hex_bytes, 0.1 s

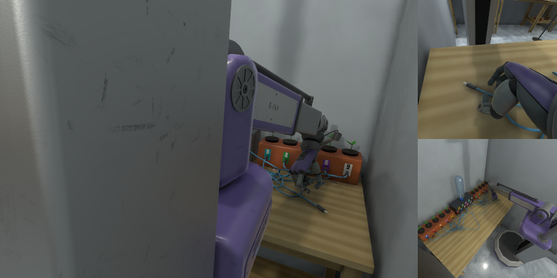R 350 405 792, 35 88 -31, -87 18 -46, 8, tips 18 28 104, 18 67 105, 6 36 87, -9 31 78, -18 32 70. Base. Camera 444, 1 30 96, 100 -5 0

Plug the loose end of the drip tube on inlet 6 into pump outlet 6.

83981E84E7D3812814EAE800800800800800800800800800800800800800800800800800800
